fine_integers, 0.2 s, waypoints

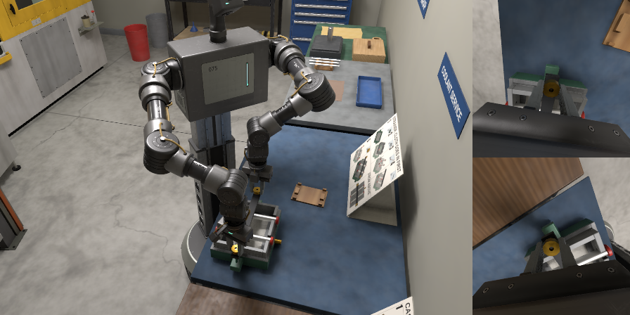R 596 -210 967, 0 0 -100, -86 -50 0, 29. L 377 -9 968, 1 0 -100, 72 69 0, 29. Base. Camera 1289 -517 1954, -71 33 -62, 44 90 -3
59586,-21023,96686,27231,-15617,80,2896,37730,-872,96756,12311,28842,-7,2894,0,0,0

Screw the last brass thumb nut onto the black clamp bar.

59366,-20637,96328,22557,-21984,5,0,37676,-809,96505,19247,24856,51,10,10,0,-1
